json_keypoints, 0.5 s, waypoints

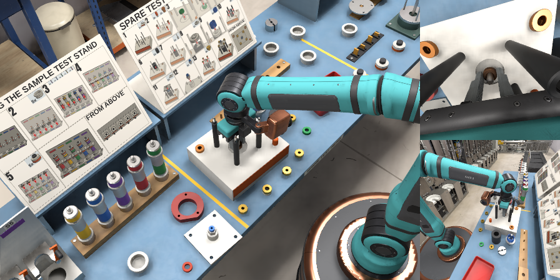R 552 65 82, 1 0 -100, -32 -95 0, 27. Camera 134 782 1216, 35 -49 -80, -86 -50 -7
{"arm": {"points": [551.6, 65.1, 202.2, 559.8, 87.1, 82.2, 544.7, 42.9, 82.2]}}

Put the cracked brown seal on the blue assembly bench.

{"arm": {"points": [552.4, 64.8, 312.2, 555.6, 74.4, 192.2, 549.0, 55.5, 192.2]}}
